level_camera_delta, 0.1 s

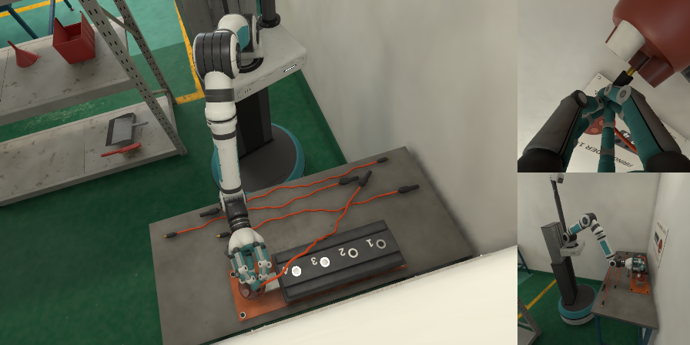R -77 813 79, 30 -1 -95, 92 -26 29, 3, tips 0 -5 142, 9 -13 145, 13 5 145, 4 9 141, -7 2 142. Base. Camera 1828, -8 89 45, 100 9 0

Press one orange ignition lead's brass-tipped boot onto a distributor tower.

R495507500501500500525t500521483i466521467m472474468r511471473l531504472 B500500500
